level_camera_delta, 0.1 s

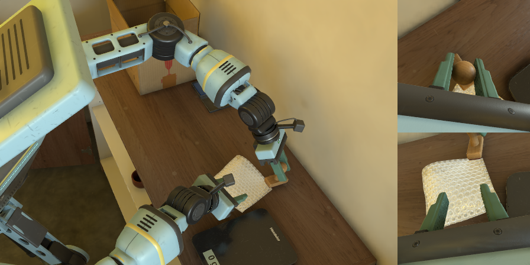R 116 989 713, 60 54 60, 64 13 -76, 50. L 251 983 770, 43 87 -25, -37 -9 -93, 30. Camera 1840, 2 73 68, 100 -2 0

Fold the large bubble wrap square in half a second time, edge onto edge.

R498501497 L500500500500500500482
